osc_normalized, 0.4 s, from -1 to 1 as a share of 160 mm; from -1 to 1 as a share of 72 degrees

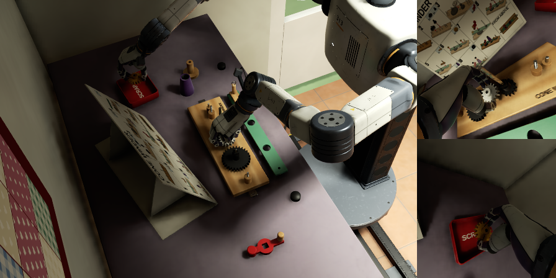R 709 -356 73, -1 0 -100, 79 -61 -1, 43, tips 15 16 124, 24 75 125, 7 72 125, -10 42 56, -22 42 51. L 529 10 56, 0 0 -100, -100 -2 0, 43, tips 15 -14 124, 24 -74 125, 6 -71 125, -10 -42 56, -22 -42 51. Base. Camera 867 853 1252, -19 -57 -80, -92 39 -6

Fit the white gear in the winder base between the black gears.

[0.020, -0.019, -0.076, 0.000, 0.000, 0.000, 0.41, 0.000, 0.000, 0.000, 0.000, 0.000, 0.000, 0.000, 0.000, 0.000, 0.000, 0.000, 0.000, 0.000, 0.000, 0.000, -0.001, 0.003, -0.022, 0.001, 0.001, 0.008, 0.41, 0.000, 0.000, 0.000, 0.000, 0.000, 0.000, 0.000, 0.000, 0.000, 0.000, 0.000, 0.000, 0.000, 0.000, 0.000, 0.000, 0.000, 0.000]
